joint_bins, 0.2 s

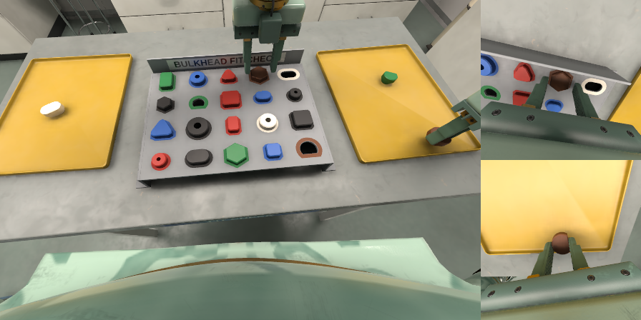R joints 118 94 -98 130 -126 116 -18, 371 -407 41, 1 0 -100, 27 -96 0, 28. L joints 122 -2 -104 71 142 -99 103, 536 -59 73, 0 1 -100, 5 -100 -1, 45. Torso joints 199. Base. Head -2 66. Camera 191 -3 358, 41 -2 -91, -4 -100 0

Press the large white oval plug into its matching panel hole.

133 124 139 128 129 145 136 44 135 143 129 144 133 125 131 104 128 128 128 128 128 128
